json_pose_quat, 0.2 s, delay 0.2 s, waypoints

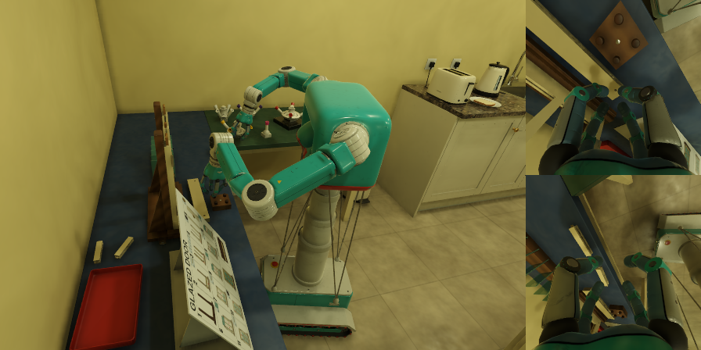R 410 -301 888, 29 15 -95, -64 76 -7, 44, tips 0 -29 123, 29 0 123, 0 28 123, -29 0 123. L 479 154 872, 16 0 -99, -93 -33 -15, 23, tips 0 18 123, 18 0 123, 0 -18 123, -18 0 123. Base. Camera 334 1111 1585, -4 -84 -55, -100 0 7
{"right": {"position": [0.410, -0.301, 0.888], "rotation": [0.162, -0.344, 0.925, 0.020], "gripper": 0.044, "thumb": [0.000, -0.029, 0.123], "index": [0.029, 0.000, 0.123], "middle": [0.000, 0.028, 0.123], "ring": [-0.029, 0.000, 0.123]}, "left": {"position": [0.479, 0.154, 0.872], "rotation": [0.049, -0.814, 0.575, -0.065], "gripper": 0.023, "thumb": [0.000, 0.018, 0.123], "index": [0.018, 0.000, 0.123], "middle": [0.000, -0.018, 0.123], "ring": [-0.018, 0.000, 0.123]}, "base": [0.000, 0.000, 0.000]}

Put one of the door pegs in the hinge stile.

{"right": {"position": [0.411, -0.301, 0.888], "rotation": [0.161, -0.344, 0.925, 0.021], "middle": [0.000, 0.029, 0.123]}, "left": {"position": [0.471, 0.142, 0.858], "rotation": [0.024, -0.892, 0.449, -0.036]}, "base": [0.000, 0.000, 0.001]}
